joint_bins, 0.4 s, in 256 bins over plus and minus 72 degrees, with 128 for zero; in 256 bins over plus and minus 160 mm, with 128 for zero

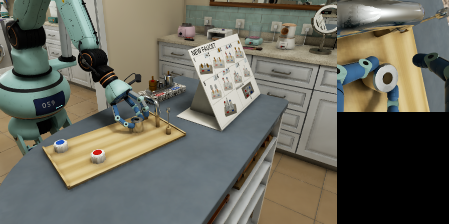R joints 0 32 114 -19 -20 72, 602 28 894, 69 11 -71, 48 -80 35, 52, tips 0 -31 147, 34 20 146, -27 16 147. Torso joints 266. Camera 1140 -494 1292, -55 70 -45, 79 62 0

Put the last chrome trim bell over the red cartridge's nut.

124 110 145 138 132 120 67 128 128 128 128 128 128 128 128 128 128
